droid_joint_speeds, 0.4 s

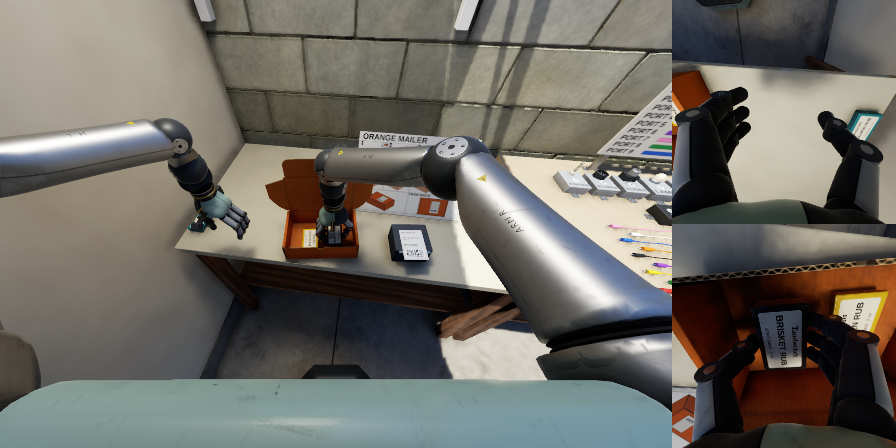R joints 89 -3 -119 59 -64 13 64, 593 8 844, -1 -1 -100, -3 100 -1, 51, tips 0 -36 145, 23 33 147, 0 33 147, -23 33 147. L joints 101 49 -116 90 -72 7 32, 558 343 930, 0 -1 -100, 15 99 -1, 81, tips 0 50 145, 23 -48 147, 0 -49 147, -23 -49 147. Torso joints 774. Base. Head 0 52. Camera 132 2 1493, 62 0 -79, 0 -100 0

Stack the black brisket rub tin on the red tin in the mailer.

[-0.01, -0.01, 0.00, -0.02, 0.00, 0.00, -0.01, 0.58, 0.000, -0.030, 0.005, 0.000, 0.018, 0.002, 0.000, 0.018, 0.002, 0.000, 0.018, 0.003, 0.00, 0.00, 0.00, -0.01, 0.00, 0.00, 0.00, 0.35, 0.000, 0.000, 0.000, 0.000, 0.000, 0.000, 0.000, 0.000, 0.000, 0.000, 0.000, 0.000, 0.000, 0.000, 0.000, 0.000, 0.00, 0.00]
